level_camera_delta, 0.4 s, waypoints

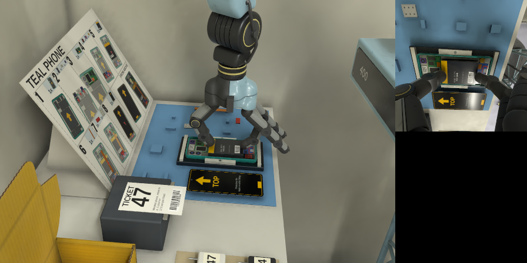R 80 578 824, 1 100 1, 100 -1 -9, 59, tips 0 -43 168, 30 124 158, 0 39 170, -30 126 155. Camera 618, 1 55 83, 100 -2 0

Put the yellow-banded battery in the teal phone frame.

R499506500500500500485t500504499i500503497m500495499r500500499
